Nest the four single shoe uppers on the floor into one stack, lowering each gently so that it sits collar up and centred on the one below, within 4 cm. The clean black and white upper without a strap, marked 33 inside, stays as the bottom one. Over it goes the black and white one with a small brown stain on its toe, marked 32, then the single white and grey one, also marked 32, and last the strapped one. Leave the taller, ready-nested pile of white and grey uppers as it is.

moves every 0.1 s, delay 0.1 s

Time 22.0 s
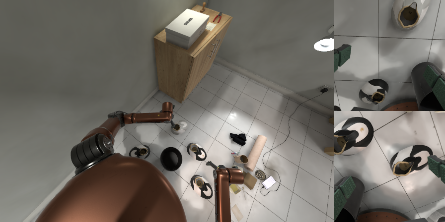C565 R590740235500600500564500423138e564686150 L500740336500600500564500423138e413679316 E550564

hold
E492499
E470497
E438493
E403490
E372486
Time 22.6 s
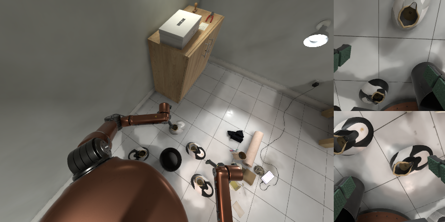C565 R594742239500600500567500426138e572688153 L499742336500600500567500426138e414681312 E543564

E352484
E343483
E348484
E364486
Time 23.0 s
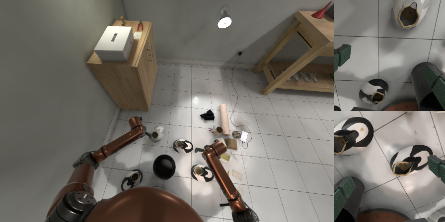C561 R574740281500600500595500467138e596686195 L445740322500600500595500467138e381680260 E510560

E392489
E428493
hold
hold
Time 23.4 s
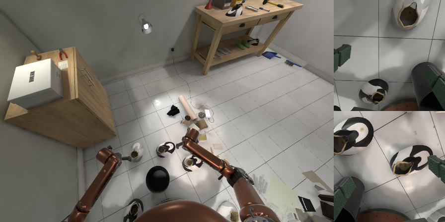C558 R542741313500600500598500521138e605687251 L410741280500600500598500521138e388681194 E485558

hold
hold
hold
hold
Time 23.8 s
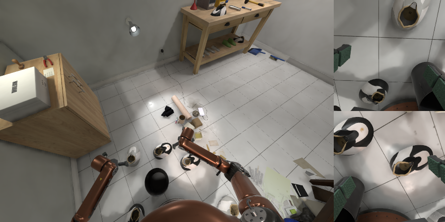C558 R535742315500600500595500531138e604688260 L407742270500600500595500531138e393682182 E483557

R493505500500502501460
R484511500500504503460
R470521500499507505460
R459529500499509507460
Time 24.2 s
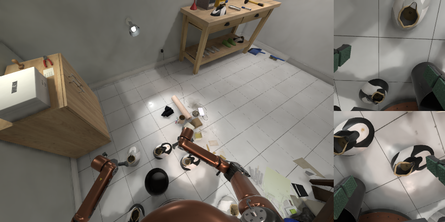C558 R533744316499600500596501529126e601690259 L407742270500600500595500531138e393682182 E483557

R450535500499511508460
R446538500499513509460
R444539501499514510460
R443540501499514510460
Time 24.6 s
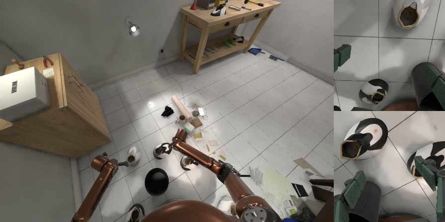C558 R518755315490600498598510517090e589694257 L407742270500600500595500531138e393682182 E483557

R443540501500513510460
R442540500501513510460
R443540500501514510462
R443540500501514510500
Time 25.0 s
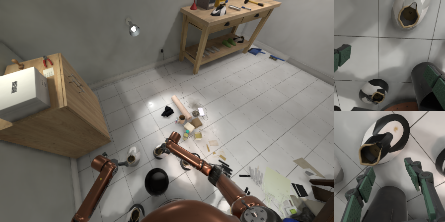C558 R500768316480598499598520502054e575697254 L407742270500600500595500531138e393682182 E483557

R445538501502514510500
R448536501502512510500
R457530500502510508500
R468522501502508506500
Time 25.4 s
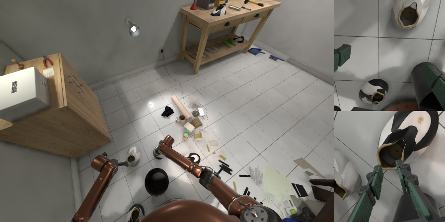C558 R482780315470595503595530488030e562697252 L407742270500600500595500531138e393682182 E483557

R481513501501505504500
R491506500
hold
hold
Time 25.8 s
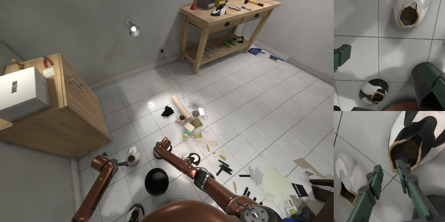C558 R476785316466594506593534484030e558697251 L407742270500600500595500531138e393682182 E483557

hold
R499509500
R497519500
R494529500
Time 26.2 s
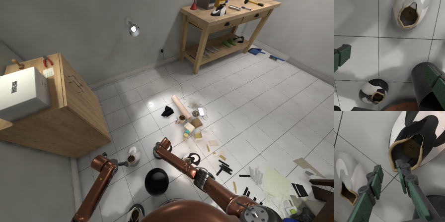C558 R476786316466594506592534484030e557697251 L407742270500600500595500531138e393682182 E483557

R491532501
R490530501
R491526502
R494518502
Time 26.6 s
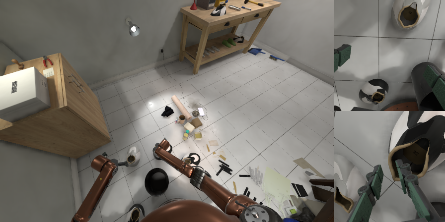C558 R473795316466594506592534484029e549694254 L407742270500600500595500531138e393682182 E483557

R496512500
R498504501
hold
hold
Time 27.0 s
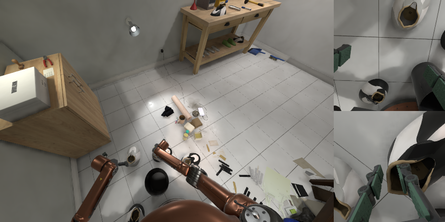C558 R472799316466594506592534484030e546693255 L407742270500600500595500531138e393682182 E483557

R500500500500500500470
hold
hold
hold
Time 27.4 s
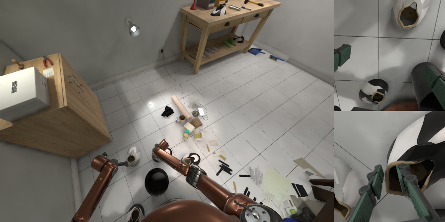C558 R472800316466594506592534483021e546693255 L407742270500600500595500531138e393682182 E483557

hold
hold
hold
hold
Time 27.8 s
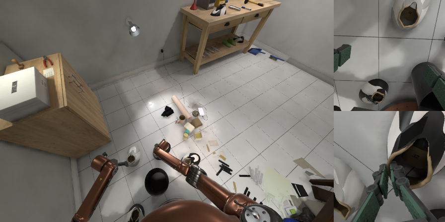C558 R472800316466594506592534483007e546693255 L407742270500600500595500531138e393682182 E483557

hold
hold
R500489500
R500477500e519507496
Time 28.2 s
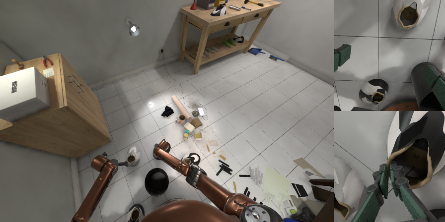C558 R472799316466594506592534484006e546693255 L407742270500600500595500531138e393682182 E483557

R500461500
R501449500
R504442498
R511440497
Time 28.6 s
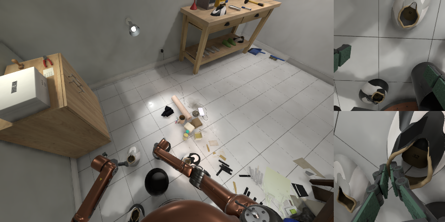C558 R472788316466594506592535484006e555696252 L407742270500600500595500531138e393682182 E483557

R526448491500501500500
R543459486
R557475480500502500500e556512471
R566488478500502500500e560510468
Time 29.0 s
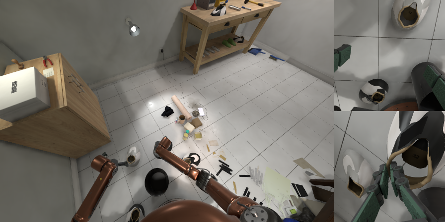C558 R480772313466594507592535483006e568700246 L407742270500600500595500531138e393682182 E483557

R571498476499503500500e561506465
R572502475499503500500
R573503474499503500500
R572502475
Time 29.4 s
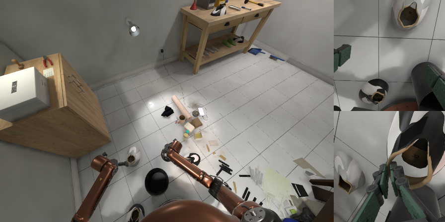C558 R502770306466594508591535480006e587701235 L407742270500600500595500531138e393682182 E483557

R572502475500503500500
R571501476
R570502475500503500500
R566501477
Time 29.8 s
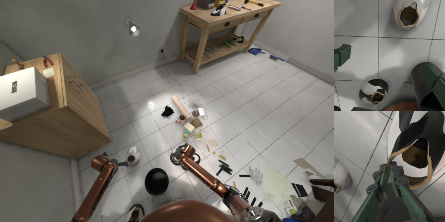C558 R524771299466594509591535477006e604699222 L407742270500600500595500531138e393682182 E483557

R556502481500502499500 L500499500
R542501485
R525500491
hold
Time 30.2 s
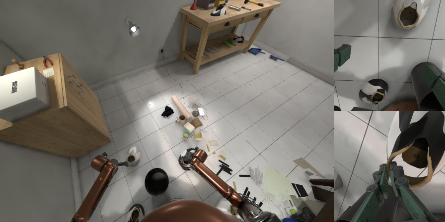C558 R542772293466594510590535475006e615694214 L407742270500600500595500531138e393682182 E483557

hold
hold
R500500501500501500500
hold
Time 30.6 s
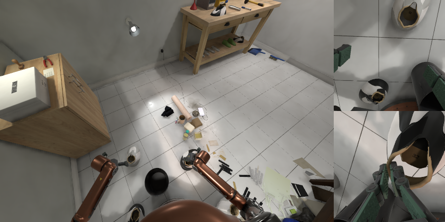C558 R544771292467594510590535475006e616694214 L407742270500600500595500531138e393682182 E483557

R500500500
R501503501500502500500
R501510503499505500500
R502521507499509500500e489506501
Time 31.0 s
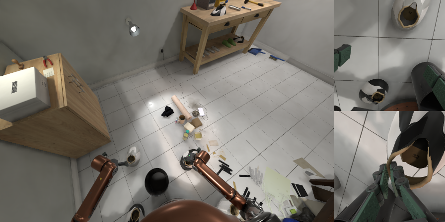C558 R544772292467594510590535474006e615694213 L407742270500600500595500531138e393682182 E483557

R502533509498512499500
R502541508499511499500
R501544505
R501540502
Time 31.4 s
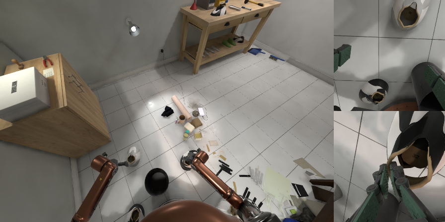C558 R544782295468594512587534463006e609697214 L407742270500600500595500531138e393682182 E483557

R500534501
R500524500500501500500
hold
hold
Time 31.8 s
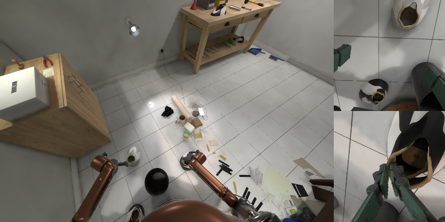C558 R544793295469594512586534462006e606698215 L407742270500600500595500531138e393682182 E483557

R500501500
hold
hold
hold
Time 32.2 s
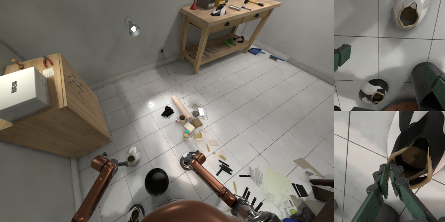C558 R544793295469594512586534461006e606698215 L407742270500600500595500531138e393682182 E483557

R500500500
R500503500
R500505500
R500507500
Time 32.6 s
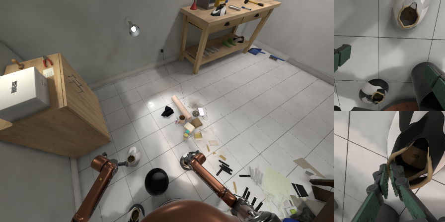C558 R544794295469594512586534461006e605699215 L407742270500600500595500531138e393682182 E483557

R500507500
R500507500
R500508500
R500500500
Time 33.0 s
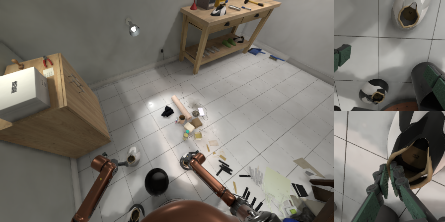C558 R544795295469594512586533461006e605699216 L407742270500600500595500531138e393682182 E483557

hold
R501499499
hold
hold
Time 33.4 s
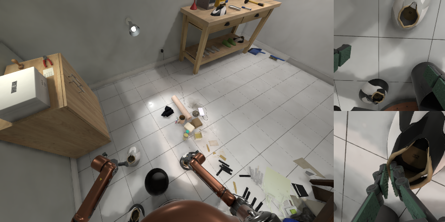C558 R544795295469594512586533461006e605699215 L407742270500600500595500531138e393682182 E483557

hold
hold
R500500500500500500511 L500501501499503500460
R500498500 L501503501499508499460
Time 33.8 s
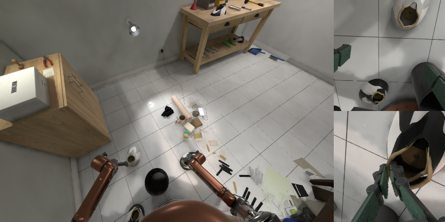C558 R544795295469594512586534461006e605699215 L407742270500600500595500531138e393682182 E483557

R502491499 L501506503498514498460
R505482498 L501509503497519497460
R508472497 L501511504496522497460
R508465497 L502512504496524497460
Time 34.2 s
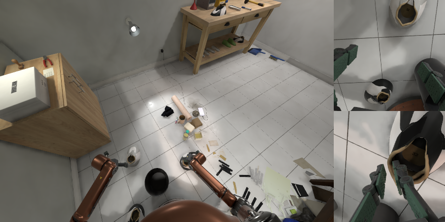C558 R545792295469594513586534461017e607698213 L407744271502600497599499516111e391680185 E483557

R507458499 L502511505496525496460
R506453504500500500514 L502511505496525496460
R508447511 L501511505496525496460
R510442518 L501512505495525497460
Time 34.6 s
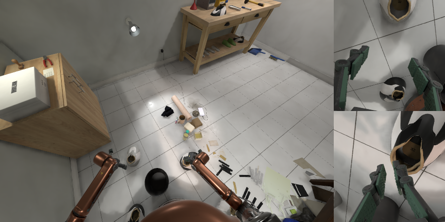C558 R547779295469594513586534461019e612696212 L408748272505600492599495489075e389677190 E483557

R512439522 L501512505495525498466
R513437524 L502512505495525498500
R513437525 L502512504495525499500
R513437525e519488529 L502511505495525499500
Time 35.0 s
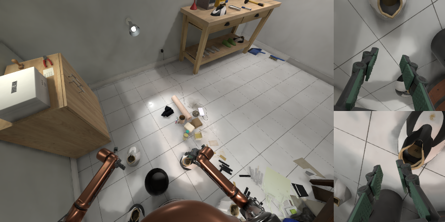C558 R551760301469594513586534461031e618693217 L408752274504599485593491463039e389676197 E483557

R513437525 L501511505495526499500
R513438525 L501511505495526499500
R513440524 L501512505495525500500
R511444522 L501512505495525500500
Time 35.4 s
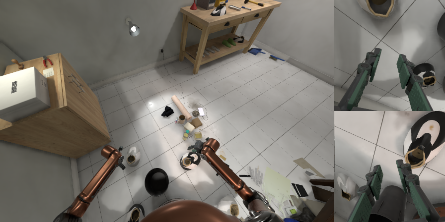C558 R555740309469594513586534461031e623689227 L409756275500598479578487439037e390674204 E483557

R510453518 L501512505495525501500
R507464514 L501511505495525501500
R505479508 L501512505495525502500
R502490504 L501512505495525502500
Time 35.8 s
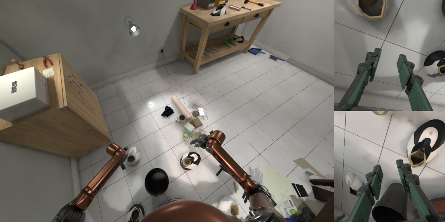C558 R558726315469594513586534461031e625686234 L409760277493596474559483421037e392674211 E483557

L501512505495526502500
L501512505495526502500
L501511505496526503500
L501511505496525503500
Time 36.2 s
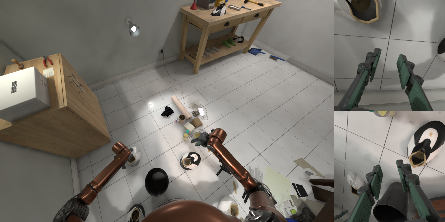C558 R558724316469594513586534461031e626686235 L409764278483594472535479409037e395673217 E483557

L501511506496525504500
L501512506496525504500
L501512506496525504500
L501512505497525504500
